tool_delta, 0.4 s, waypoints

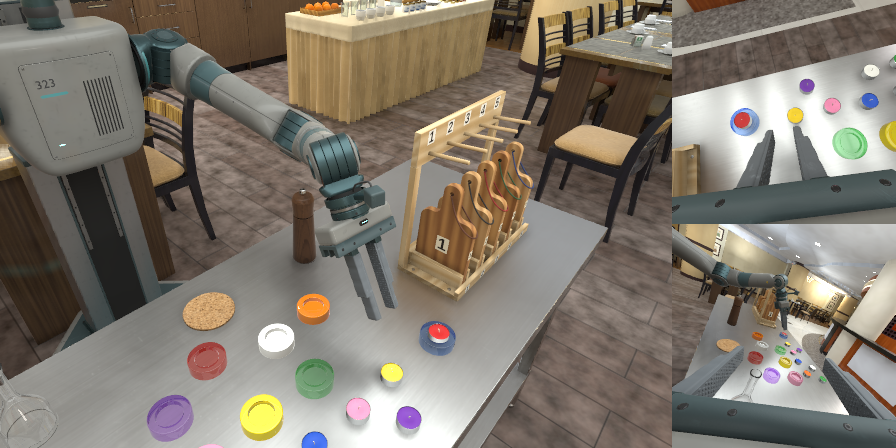R -467 412 311, 92 16 37, 40 -27 -88, 128. L 87 528 521, 33 87 -37, -75 0 -66, 31. Camera 634, 1 57 82, 100 -2 0

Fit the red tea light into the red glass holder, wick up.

R500500500500500500500 L519468511503500495514
